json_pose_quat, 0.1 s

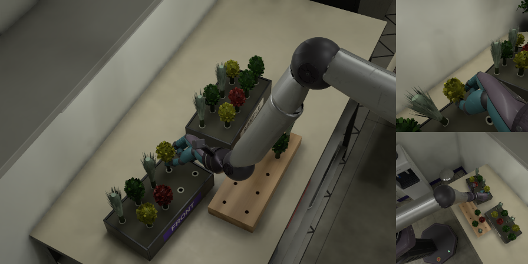R 747 -18 108, 72 36 -60, 45 -89 0, 1, tips 16 36 125, 16 60 126, 6 44 66, -10 41 58, -21 38 53. Base. Camera 282 682 1257, 29 -55 -78, -91 -40 -6
{"arm": {"position": [0.747, -0.018, 0.108], "rotation": [0.104, -0.869, -0.209, -0.437], "gripper": 0.001, "thumb": [0.016, 0.036, 0.125], "index": [0.016, 0.060, 0.126], "middle": [0.006, 0.044, 0.066], "ring": [-0.010, 0.041, 0.058], "little": [-0.021, 0.038, 0.053]}, "base": [0.000, 0.000, 0.000]}

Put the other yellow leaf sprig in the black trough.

{"arm": {"position": [0.747, -0.018, 0.103], "gripper": 0.000, "thumb": [0.016, 0.046, 0.122], "index": [0.018, 0.051, 0.123], "little": [-0.020, 0.038, 0.054]}}
